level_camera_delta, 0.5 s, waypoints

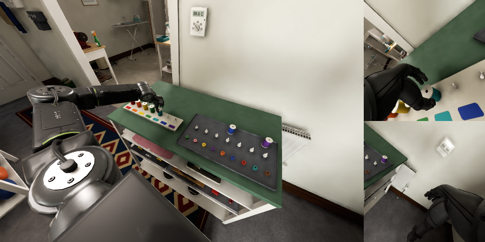R 536 275 -87, 0 100 0, 61 0 79, 81, tips 13 -10 103, 18 89 104, 3 90 105, -11 90 102, -24 88 86. L -136 483 578, 1 100 0, -27 0 -96, 42, tips 12 -12 104, 20 -66 105, 5 -67 105, -8 -34 55, -18 -32 50. Base. Head 38 46. Camera 558, 0 72 70, 100 0 0

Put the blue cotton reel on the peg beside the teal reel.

R501500500500500500500 L698483437500524501501t500500500i500500500m500500500r500500500l500500500 B500500500 E499500
